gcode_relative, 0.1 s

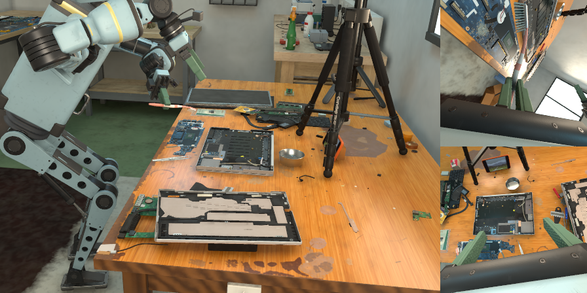R 445 -498 286, 56 -6 -82, -11 -99 0, 110. L 364 -222 98, 19 -85 -49, 29 -43 86, 9. Base. Camera 268 -1746 597, 17 90 -40, 98 -18 3

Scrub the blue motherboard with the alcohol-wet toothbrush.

T2 G91 G1 X-8.8 Y-2.1 Z-10.6 A0.0 B0.0 C0.3 S0.0
